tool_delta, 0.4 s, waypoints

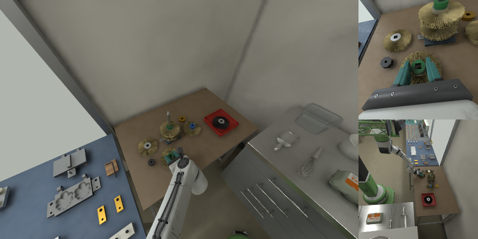R -46 616 263, -47 57 67, 82 0 58, 39. Base. Head -31 50. Camera 649, 0 77 64, 100 0 0

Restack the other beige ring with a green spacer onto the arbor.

R628514441500500500495 B500500500
